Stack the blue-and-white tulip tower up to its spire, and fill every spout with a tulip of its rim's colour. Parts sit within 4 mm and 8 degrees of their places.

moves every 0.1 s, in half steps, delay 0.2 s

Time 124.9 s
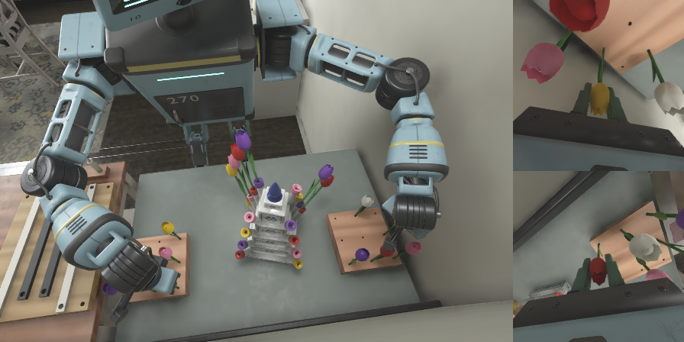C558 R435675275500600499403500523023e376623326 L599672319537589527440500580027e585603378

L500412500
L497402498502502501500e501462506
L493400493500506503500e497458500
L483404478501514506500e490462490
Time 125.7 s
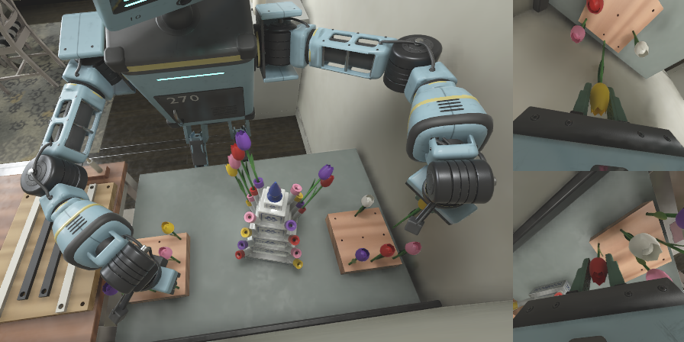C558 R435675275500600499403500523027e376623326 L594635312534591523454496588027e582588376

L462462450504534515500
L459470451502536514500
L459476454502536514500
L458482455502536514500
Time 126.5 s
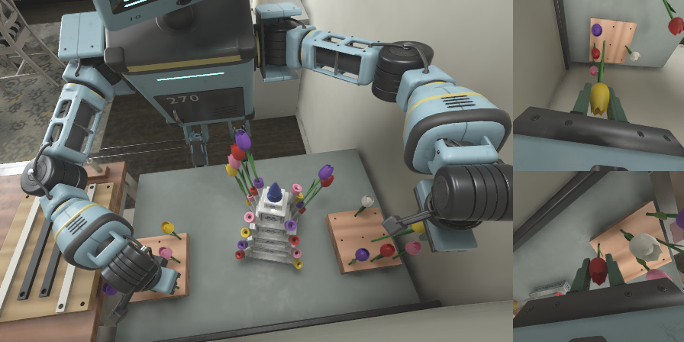C558 R435675275500600499403500523027e376623326 L576624292523597510507488599027e569584362

L455512460499536512500
L454520462499536512500e473504476
L452524463499536512500e473506476
L454528465499536512500e476512483
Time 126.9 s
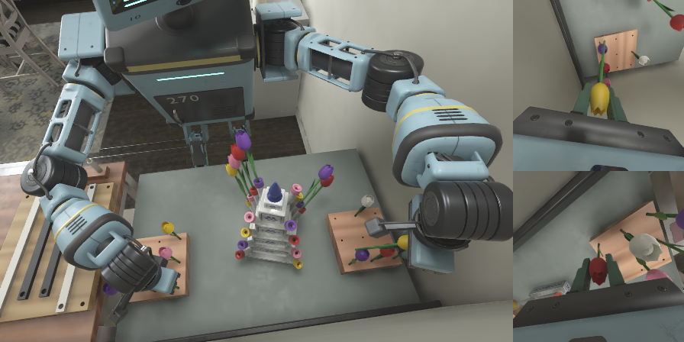C558 R435675275500600499403500523027e376623326 L566627283516599505534489593027e563585356

L453536466499536512500
L453542466497536510500
L453546469496536512500
L452552471496536512500
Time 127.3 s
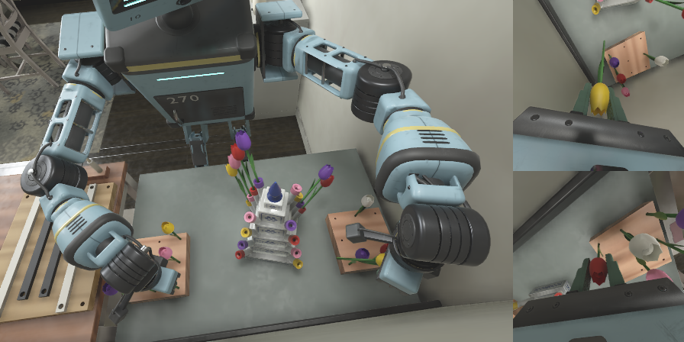C558 R435675275500600499403500523027e376623326 L556634276509600501558494581027e558588352

L451554472497536510500
L451556480496532509500
L454558489497528508500
L462554502498520506500
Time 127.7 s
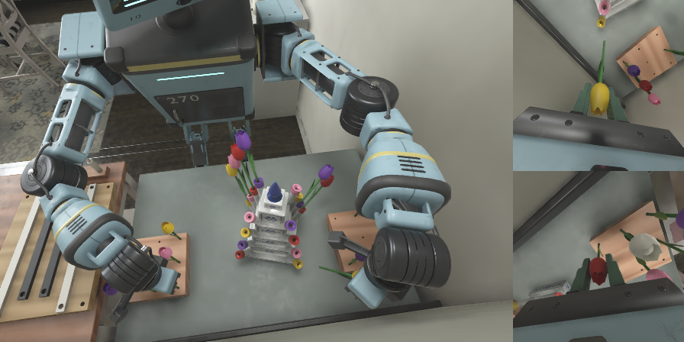C558 R435675275500600499403500523027e376623326 L545646270500600498578501563027e553595348

L469544510499512504500
L483526510
L491516509e510500507
hold
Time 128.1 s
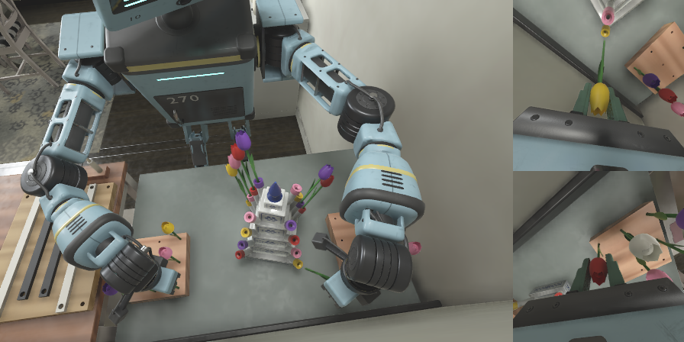C558 R435675275500600499403500523027e376623326 L539655271497600497584504555027e555600349

hold
hold
L496502502500502500500
L492506504500502497500
L490512507500502497500
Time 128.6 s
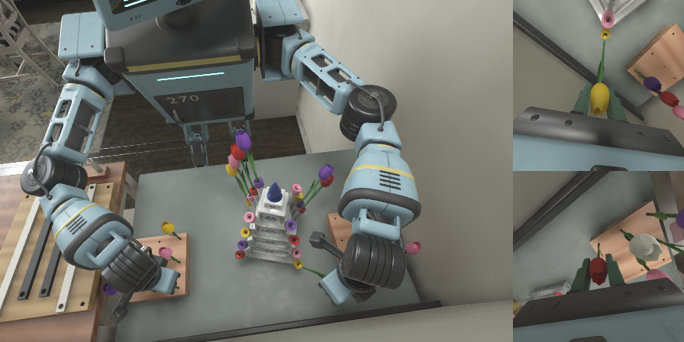C558 R435675275500600499403500523027e376623326 L539656272497600497584504555027e556600350

L487518511500502497500
L487522511
L491522509
L498522503
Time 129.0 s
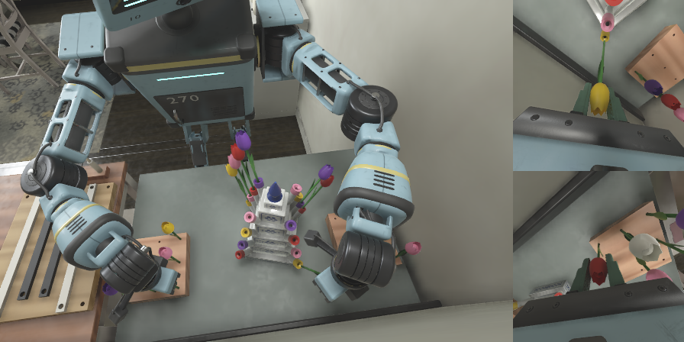C558 R435675275500600499403500523027e376623326 L536659274499600497585503553027e557601350

L501524498
L503530492
L505534489
L505528489
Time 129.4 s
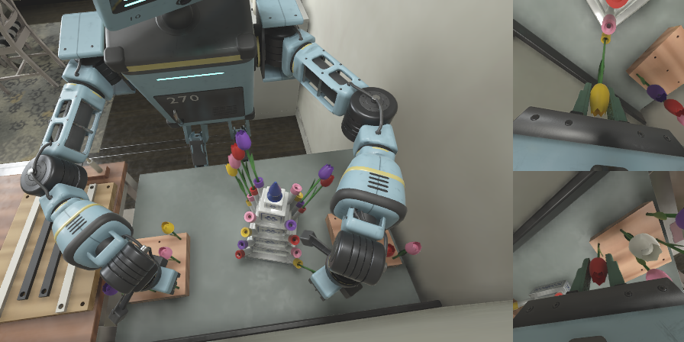C558 R435675275500600499403500523027e376623326 L536663274499600497584503553027e557604350

L502532494
L498532499
L498532503
L497524505
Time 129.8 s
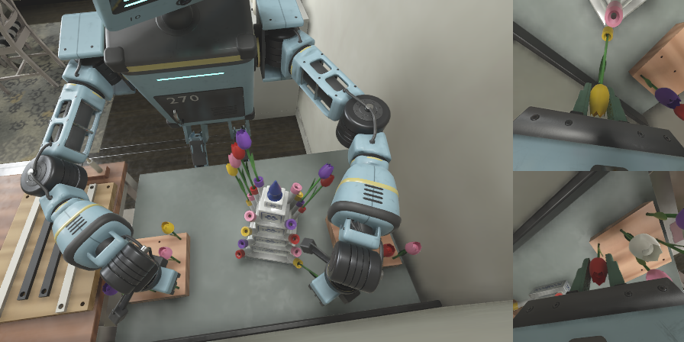C558 R435675275500600499403500523027e376623326 L536670272499600497584503553027e555607349

L498514503
L499506502
hold
hold
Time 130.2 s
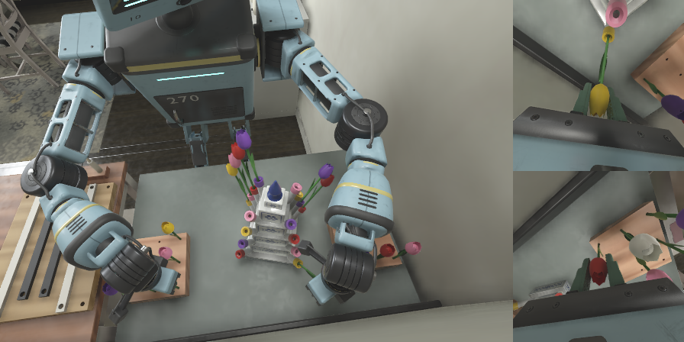C558 R435675275500600499403500523027e376623326 L536675273499600497585503553027e555609349

R500488500 L500500500500500500525
R500474500
R500452500
R500438500 L500498500
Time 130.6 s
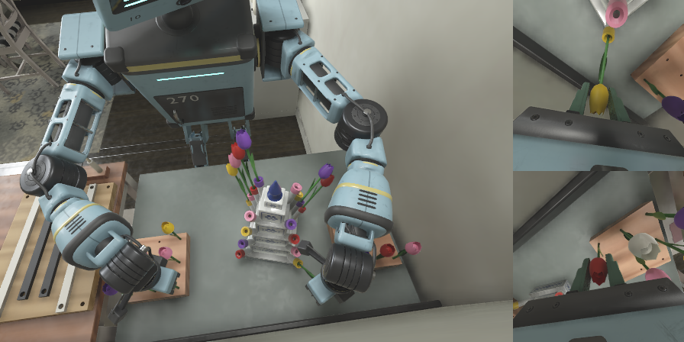C558 R435672275500600499403501523027e376622326 L536675273499600497584503553048e555609349

R501428498502500497500 L500490500
R502428501509502491500 L502478501
R506432502514502483500 L500456503
R510438503519502477500 L505438503e510462503
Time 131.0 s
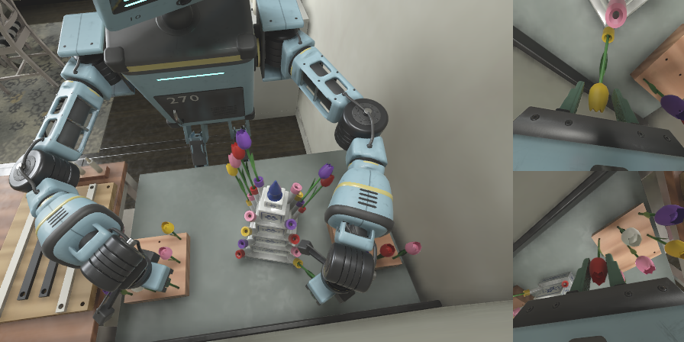C558 R435658275503600502403503523027e376616325 L536672273499600497584503553052e556608350

R515448503520502472500 L519434508500494497500
R519460504523502472500 L536444516497488493500
R525474503523504472500 L561464521495478489500
R533486502523504472500 L580482525494472488500
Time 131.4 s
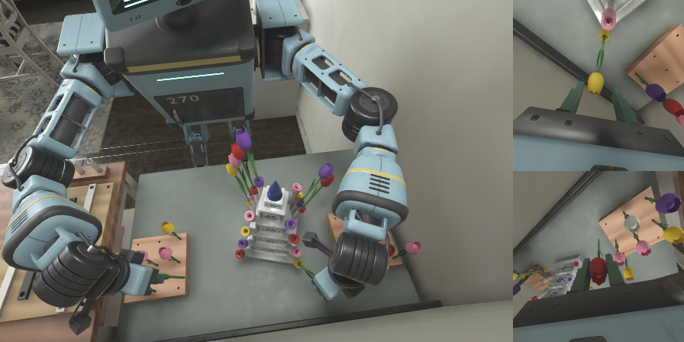C558 R438647276522596516405518526027e377613324 L540660275501600495582502557052e560601352

R539504501523504472500 L590496530495468487500
R546518501523502472500 L590500530493468485500
R550534502520502472500 L591502531493466485500e541490539
R551540504517502476500 L590500532492466487500
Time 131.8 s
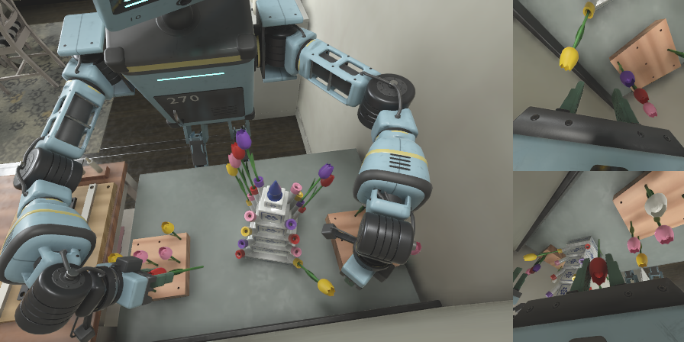C558 R446647277542585531411532532027e383615324 L558658281513599492567497574052e570600360

R545542510513502482500 L590500532493468485500
R536538511508502489500 L593502532493468485500
R523526509 L591502531493466485500
R511514505 L590502532493466485500
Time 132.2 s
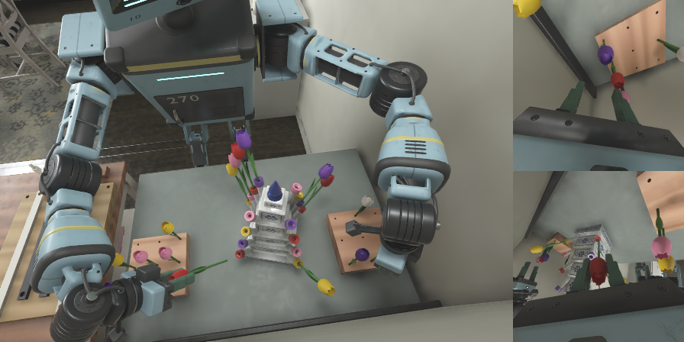C558 R456655278554575539417541537027e390621325 L577658288525596492547496588052e578599368

R503506502500500500500 L586508532492466484500e520500527
L578516529492468484500e517502522
L561530521493468485500e507512510
R500500500 L543542516495470487500e500518500
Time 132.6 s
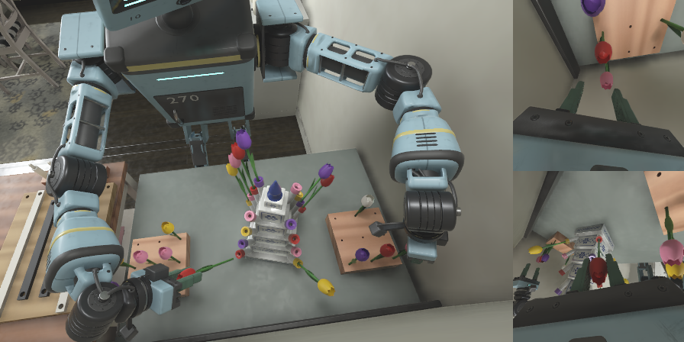C558 R457657279554574539417541537027e391622325 L596659294537593494523497597052e582599374

L523536506495478489500e495512494
L509528504497488493500
L502514501497494498500
hold
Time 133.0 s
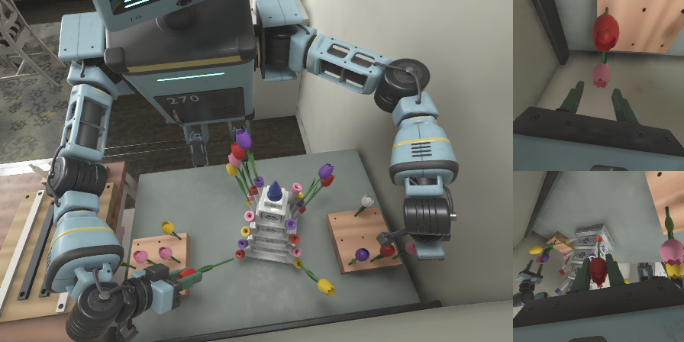C558 R457657279554574539417541537027e391622325 L602667296545589498506499600052e582602373

L500500500500500500500
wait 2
R502502504 L503506500
R504506508 L504514501
R509512511 L506524502
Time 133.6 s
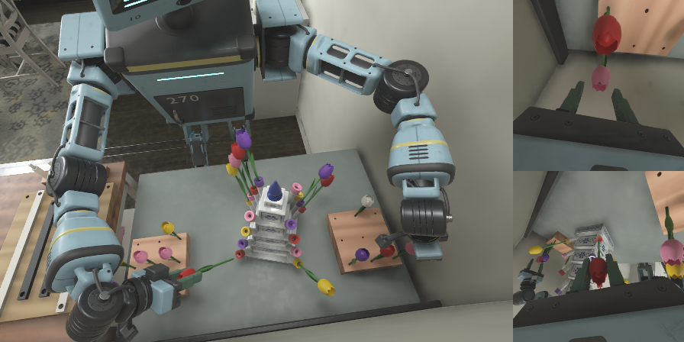C558 R458657279554574539417541537027e390622325 L602668296545589498506500600052e582603373

R512516514498502499500 L504530501
R514520515 L504534501
R515522513 L502532501
R521526515 L500526500
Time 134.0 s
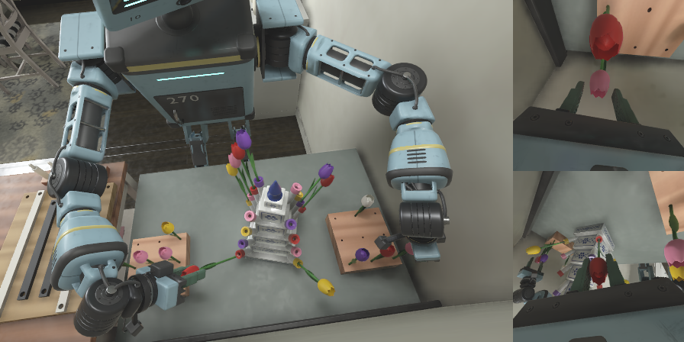C558 R460660282555574538417542538027e388626326 L603673297545589498506500600052e581605373

R524532517 L498516499500500500474
R524532517
R520530517 L500502500
R515520510
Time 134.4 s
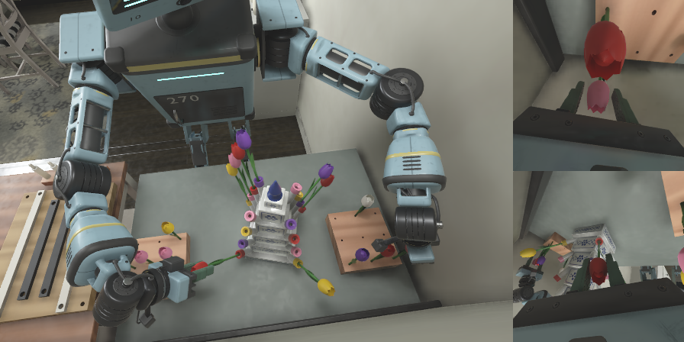C558 R464666285555574538417542538027e390630327 L603678297545589498505500600038e581607372

R510512507
hold
hold
hold
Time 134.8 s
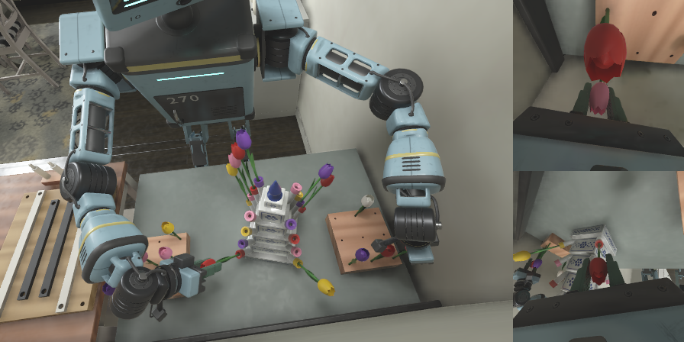C558 R467670287555574538417542538027e391632328 L603678297545589498506500600027e581607372

R500500500500500500525 L500488500
L500474500
L500452500
R498498499 L499436502
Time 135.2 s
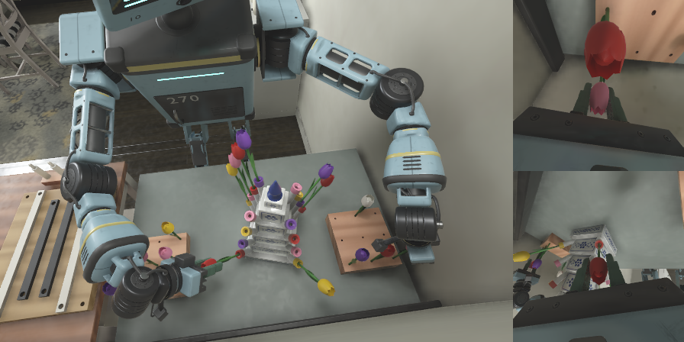C558 R467670287555574538417542538042e391632328 L603675297545589498505500600027e581606373

R493490495 L500422500502502501500e505464506
R485482490 L499416502503506502500e505462506
R474466481 L496408499505510503500e503460507
R461454475499500502500 L490404497507514507500
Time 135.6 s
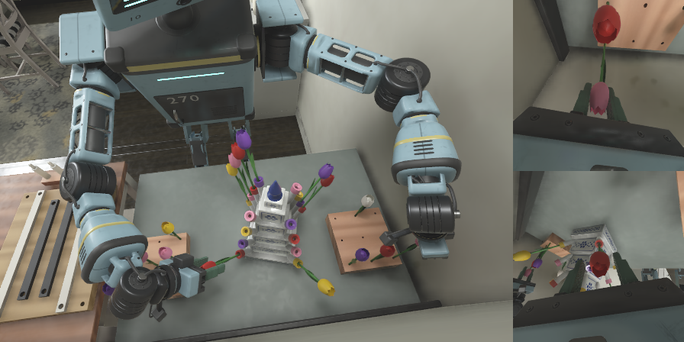C558 R466668286555574538417542538052e390631328 L603660297544590498508499600027e583599375

R445448470495502507500 L480400493507518510500
R428460473495504514500 L470404491509520509500
R411472473490508520500 L454408485509520509500
R399484477487510525500 L442418481510522510500
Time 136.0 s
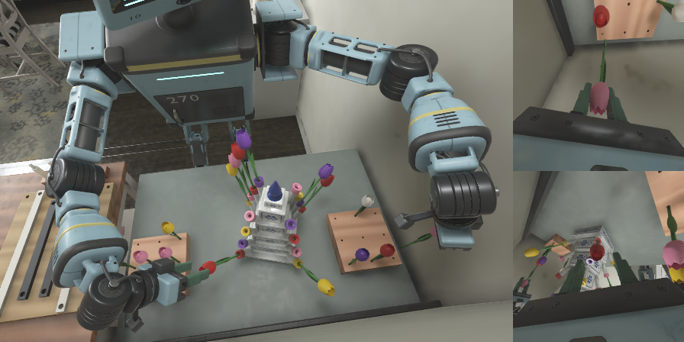C558 R454658280552578535416538538052e384624326 L599639295539592497520495598027e582592374

R392492479486512530500 L430432474510522510500e466462466
R389492480485514531500 L418444471509520511500e459464461
R389494480484514533500 L410458468509520511500
R389494480484512533500 L404470466509520509500
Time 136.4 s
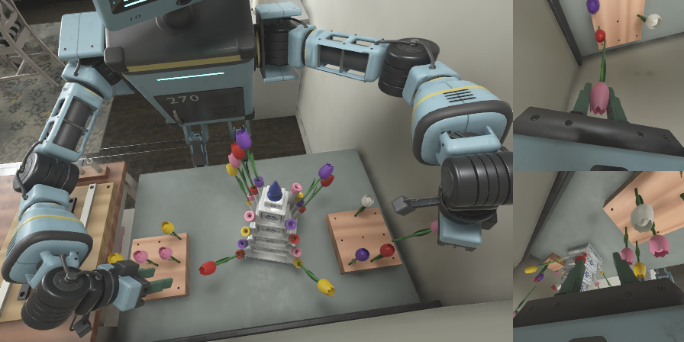C558 R432656276537590522413525543052e369620327 L584623290531595498536490593027e575584367

R394502480484512533500 L402484465509518509500
R401508481485512531500 L401488463509518509500
R422524486486512530500 L400496465509518509500
R445536490487510528500 L400504465507518507500e435494456
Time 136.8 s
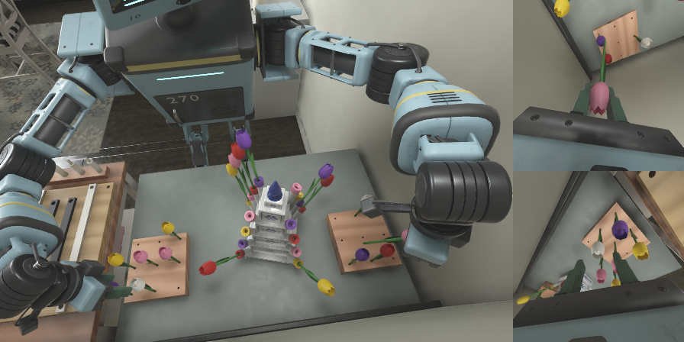C558 R409656271516598509413510549052e358616330 L564618283524597500550487586027e563582357

R469538495489508522500 L406522467506518509500e439500459
R485528497492506514500 L416536470507518510500
R495514497 L429556479506516509500
L443570491505514506500
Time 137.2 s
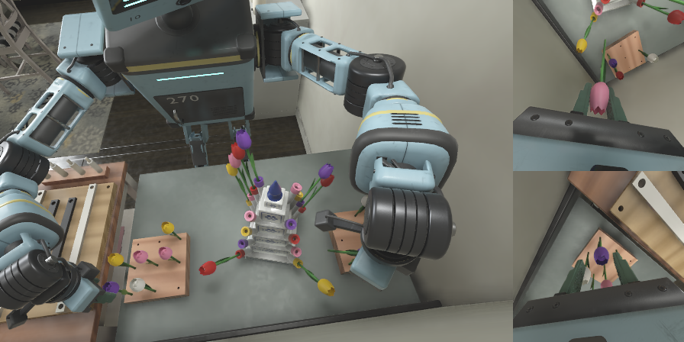C558 R401662270500600500416500554052e355617331 L543622276518598503562486578027e550582349

L460560501504508505500
R502498501 L473548510502504504500
L486530510
L493516507500502500500
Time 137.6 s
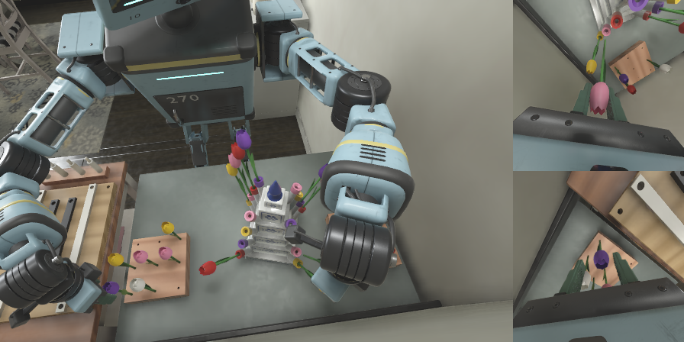C558 R401663270500600500416500555052e355617331 L534635276515599505567486573027e548589347

hold
L499502502
hold
hold
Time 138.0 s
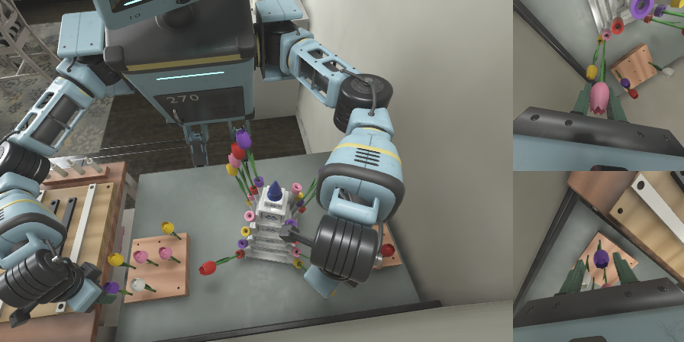C558 R401663270500600500416500555052e355617331 L533637277515599505568486572027e550590347

R499506504 L499502502
R501516508 L497506505
R503528510 L495514511500500497500
R504536508 L493518513
R501540506 L495522511
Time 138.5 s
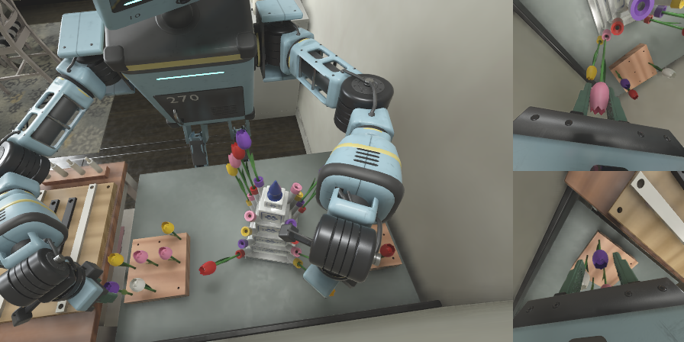C558 R401666271500600500416500555052e354619332 L532638278515599505568486572027e551591348

R500540503 L494524508
R500530500 L500526503e506504502
R500520500500500500474 L507526497
R500508500 L510526497
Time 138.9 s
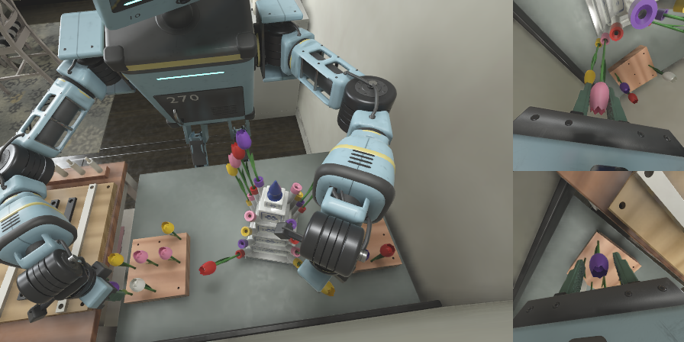C558 R401674272500600500416500555052e354622333 L531643280516599505568486572027e553593348

L510530497
L507534500
L503534502
L501526506
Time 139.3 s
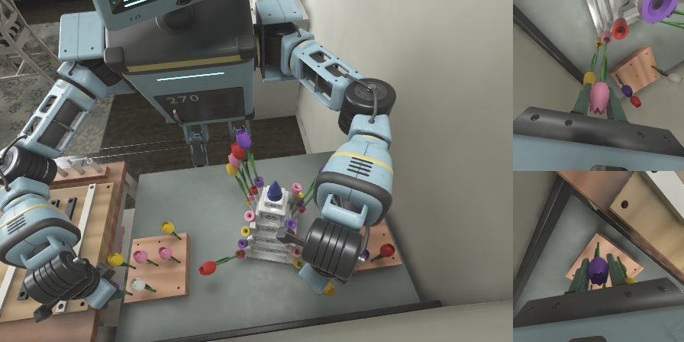C558 R401676272500600500416500555028e354623333 L533649279516599505568486572027e553596348

L499516504
hold
hold
hold
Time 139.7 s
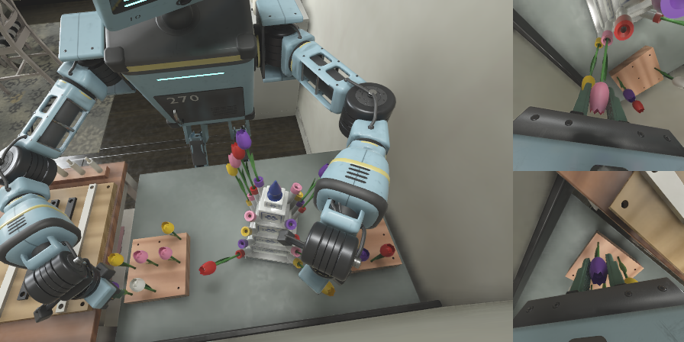C558 R401676272499600500416500555027e354623333 L533654280516599505568486572027e554598349

R500490500 L500500500500500500526
R500474500
R500452500
R500436500 L500498500
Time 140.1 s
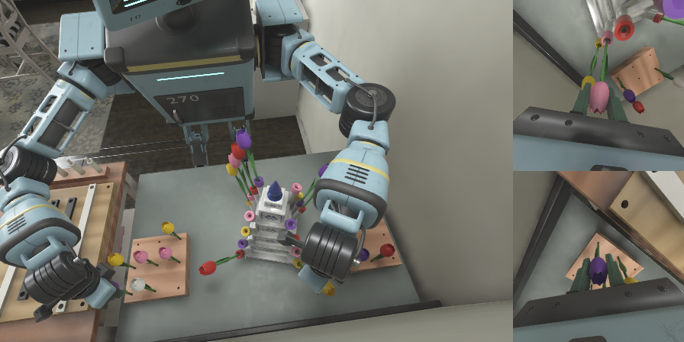C558 R401674272500600500416500555027e354622333 L533654280516599505568486572042e554598349

R501422498502500497500 L498488499
R501414498503500495500 L496472499
R503408500506500492500 L494452498
R504402501507500490500 L497438500498498499500
